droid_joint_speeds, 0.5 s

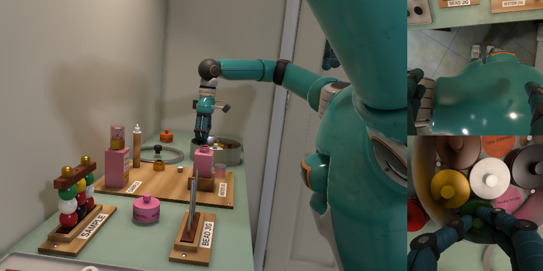R joints 111 90 -78 109 103 -87 -42, 479 -320 916, 0 1 -100, 7 100 1, 4, tips 0 -11 146, 12 10 146, -12 11 147. L joints 158 62 -53 121 -26 103 23, 174 95 1183, -1 1 -100, 0 -100 -1, 126, tips 0 75 145, 12 -74 147, -12 -74 147. Torso joints 386. Base. Camera 263 627 1154, 22 -95 -22, -97 -24 8

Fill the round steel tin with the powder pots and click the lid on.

[-0.01, 0.01, 0.00, 0.00, 0.01, 0.02, -0.01, 0.95, 0.000, -0.018, 0.006, 0.000, 0.013, 0.004, 0.000, 0.016, 0.004, 0.00, 0.00, 0.00, 0.00, 0.00, 0.00, 0.00, 0.00, 0.000, 0.000, 0.000, 0.000, 0.000, 0.000, 0.000, 0.000, 0.000, 0.000, 0.000, 0.000, 0.000]
